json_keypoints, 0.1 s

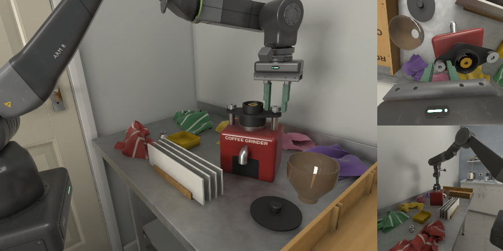R 735 -71 206, 0 0 -100, -57 83 0, 33. Base. Camera 306 -564 396, 31 88 -35, 93 -36 -7
{"arm": {"points": [735.2, -70.8, 326.1, 749.9, -92.6, 206.1, 720.0, -49.0, 206.2]}, "base": [0.0, 0.0, 0.000]}

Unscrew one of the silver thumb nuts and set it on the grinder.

{"arm": {"points": [735.0, -70.5, 326.4, 742.5, -86.6, 206.3, 726.8, -54.4, 206.4]}, "base": [0.1, 0.0, 0.000]}
